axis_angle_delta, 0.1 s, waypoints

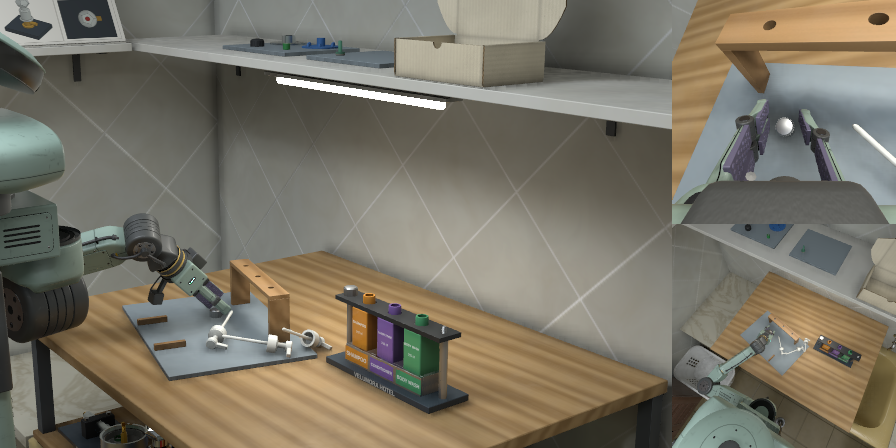R 675 250 41, 71 15 -69, 0 -98 -21, 38. Base. Camera -290 -1495 704, 57 79 -24, 81 -59 0

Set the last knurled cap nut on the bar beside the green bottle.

position: -0.3 0.0 1.3; rotation: -0.27 0.93 0.23 3.2
base: 0.0 0.0 0.0
